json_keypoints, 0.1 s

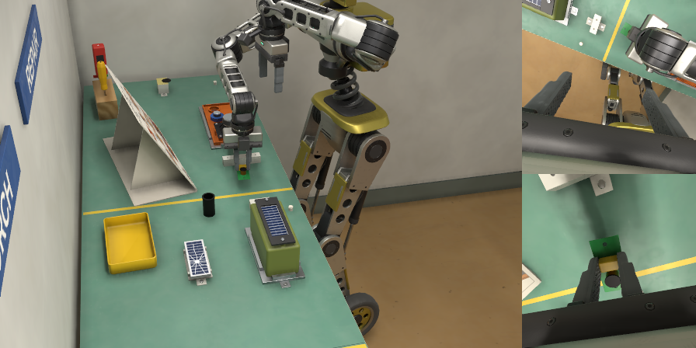R 400 110 58, 1 1 -100, -95 31 -1, 23. L 355 197 366, 0 0 -100, -6 -100 0, 93. Base. Camera 1064 1606 1090, -37 -75 -54, -90 43 1
{"right": {"points": [398.8, 109.4, 178.2, 420.5, 103.6, 58.3, 379.7, 116.8, 58.0]}, "left": {"points": [354.9, 197.3, 485.7, 351.3, 140.7, 365.8, 358.4, 253.7, 365.7]}, "base": [0.0, 0.0, 0.000]}

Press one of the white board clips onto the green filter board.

{"right": {"points": [381.4, 61.4, 199.2, 391.9, 58.2, 79.2, 372.6, 64.2, 79.1]}, "left": {"points": [351.0, 214.6, 438.7, 340.1, 165.6, 318.7, 361.9, 263.5, 318.7]}}
